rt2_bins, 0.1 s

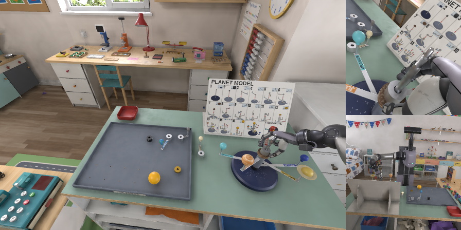R 436 -420 954, -5 37 -93, 99 13 0, 40, tips 12 13 105, 20 66 106, 6 66 105, -9 34 52. Base. Head -8 41. Camera 134 -15 1439, 75 -10 -65, -14 -99 0

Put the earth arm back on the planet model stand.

0 128 128 131 128 128 128 127 128 128 128 128 128 128 128 128 128 128 128 128 128 128 128 128 128
